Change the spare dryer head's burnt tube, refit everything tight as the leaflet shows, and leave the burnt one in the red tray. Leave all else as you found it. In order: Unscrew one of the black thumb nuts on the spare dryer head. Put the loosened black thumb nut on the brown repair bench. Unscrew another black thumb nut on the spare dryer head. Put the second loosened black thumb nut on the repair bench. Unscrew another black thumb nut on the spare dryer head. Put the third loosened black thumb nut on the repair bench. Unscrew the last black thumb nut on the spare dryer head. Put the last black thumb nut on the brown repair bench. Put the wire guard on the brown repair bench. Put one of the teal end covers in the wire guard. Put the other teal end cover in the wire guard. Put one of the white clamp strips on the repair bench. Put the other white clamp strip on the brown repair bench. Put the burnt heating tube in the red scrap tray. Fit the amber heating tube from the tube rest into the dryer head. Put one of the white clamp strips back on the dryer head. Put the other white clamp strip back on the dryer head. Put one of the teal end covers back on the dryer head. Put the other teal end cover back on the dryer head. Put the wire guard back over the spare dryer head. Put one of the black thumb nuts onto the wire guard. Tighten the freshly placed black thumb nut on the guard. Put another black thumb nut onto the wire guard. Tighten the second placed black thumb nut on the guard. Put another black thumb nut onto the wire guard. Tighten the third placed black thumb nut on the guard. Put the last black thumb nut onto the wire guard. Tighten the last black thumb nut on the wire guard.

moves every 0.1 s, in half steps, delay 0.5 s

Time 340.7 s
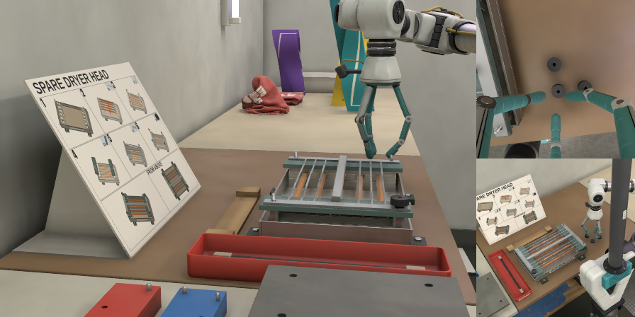C511 R576567584501600499573500568034t500477699i520512699m480512699e629504654

R501514497
R501530497
R501540497
R501538497
R501534497
R502530499
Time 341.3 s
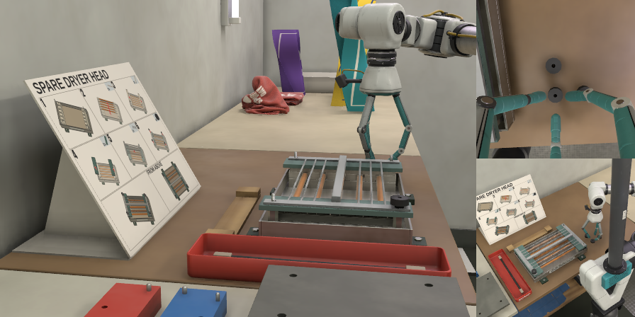C511 R576570584500600500571500571034t500477699i520512699m480512699e629505654

hold
R501508497
hold
hold
hold
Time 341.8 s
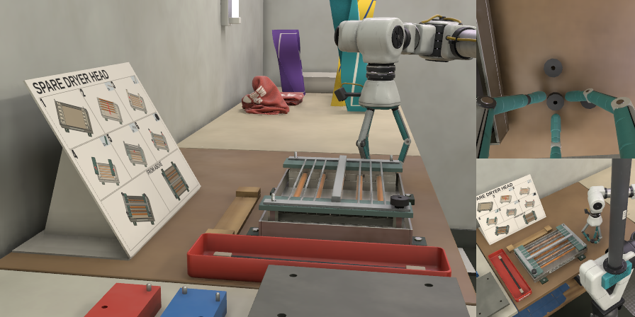C511 R576578584500600500571500571034t500477699i520512699m480512699e629508654

Rt500502500i498499500m502499500
Rt500505500i496497500m504497500
hold
Rt500505500i496498500m504497500
Rt500505500i496498500m504498500
Rt500501500i499499500m501499500
Rt500505498i493495497m508496497
Rt500510496i486491494m514492494
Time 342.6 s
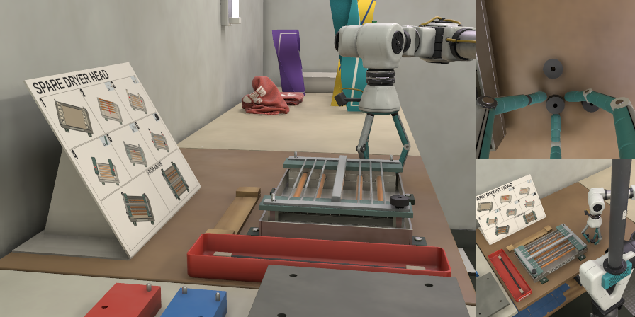C511 R576579584500600500571500571026t500481699i517510699m483510699e630508654

Rt500514495i482490493m518490493
hold
Rt500512496m516491494
hold
R501494497500496500500i483489493m517491494
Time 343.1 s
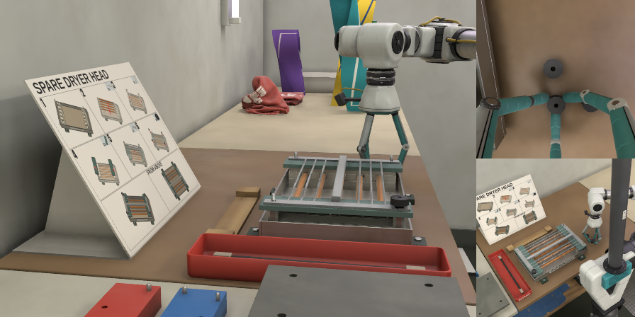C511 R576579584500600500571500571022t500483699i516509699m485509699e630508654

R501478497500484500500
R498458496500466500500
R490434494500430500500e495478498
R478418491500398500500e484468495
R461414486500376500500
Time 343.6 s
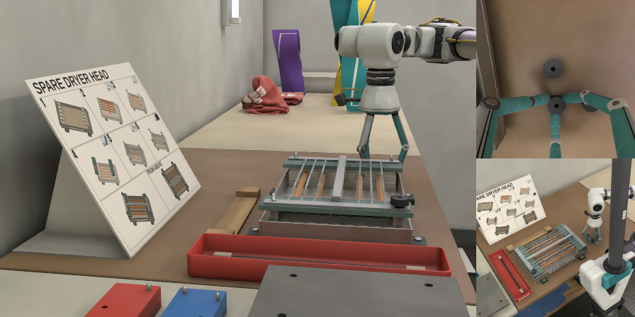C511 R576579584500600500570500571021t500484699i515509699m485508699e630508654

R445418481500368500500
R429432476500364500500
R417446473500364500500
R409462472500362500500e425488467
R406474470500362500500m517492494e425490464
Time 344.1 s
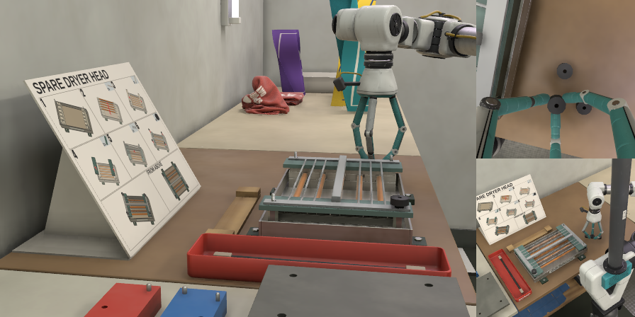C511 R573566583500600500526500597021t500484699i515509699m485508699e626503653

R406482470501362502500
R403484469501364502500
R403486469501364502500
R403486469500366500500
R411488471501380502500
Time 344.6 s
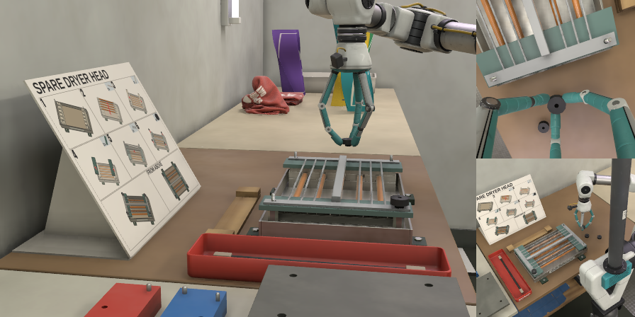C511 R556556578501600499434501575021t500484699i515509699m485508699e610500646

R425488476501400502500e449494458
R452492482499436503500
R477494490
R493496495501488502500
hold
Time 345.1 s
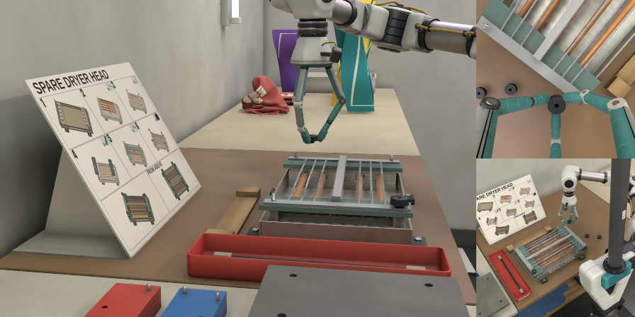C511 R535553572501600500401501489021t500484699i516509699m486509699e594500635

R501498497
hold
R507504496
R514516493498500501500
R516522492t500511497i482490493m517492494
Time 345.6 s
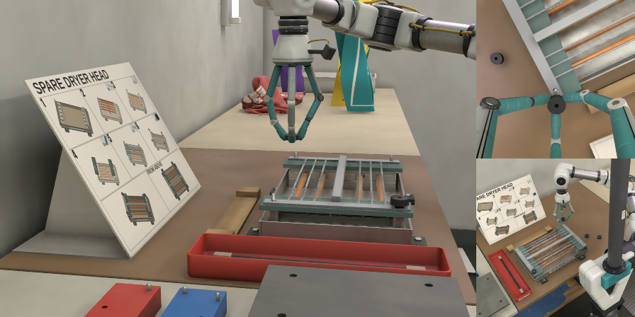C511 R529553570500600500408500462021t500484699i515509699m486509699e590499632

R512522492
R506514495
R503510496
R501508497
R501510497
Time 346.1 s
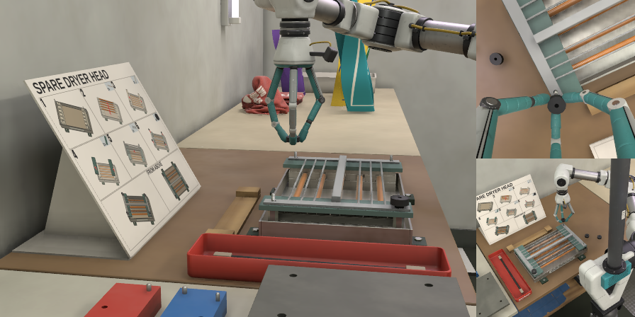C511 R530555570500600500408500462021t500484699i515509699m486509699e590500633

R501510497500498500500
R501512497500492500500
R501510497500490500500
hold
R502500499
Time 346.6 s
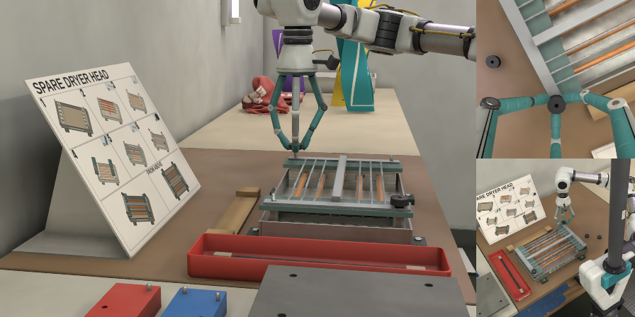C511 R531558569500600499408500462021t500484699i515509699m486509699e591502633

hold
hold
R502500499500510500500
R501500497500526500500
R501500497500552500500
